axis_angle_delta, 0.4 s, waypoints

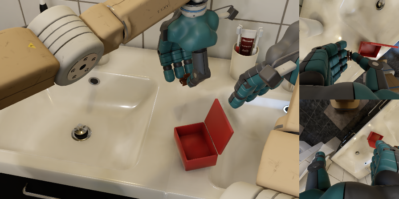R 633 80 1191, -1 0 -100, 0 100 0, 156, tips 0 -96 181, 43 93 184, 14 93 184, -14 93 184, -43 93 184. L 691 422 1004, -1 -4 -100, -16 -99 4, 12, tips 0 21 179, 43 -18 183, 14 -18 183, -14 -18 183, -43 -18 183. Camera 216 -142 1666, 37 59 -72, 84 -54 -1

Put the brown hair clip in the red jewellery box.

right position: 0.0 -0.1 0.2; rotation: 0.30 -0.95 -0.05 0.1
left position: -0.1 -0.2 0.1; rotation: -0.06 0.07 1.00 3.7; gripper: 0.0; thumb: 0.0 -1.4 -0.5; index: 0.0 0.6 -0.2; middle: 0.0 0.7 -0.3; ring: 0.0 0.7 -0.3; little: 0.0 0.6 -0.2
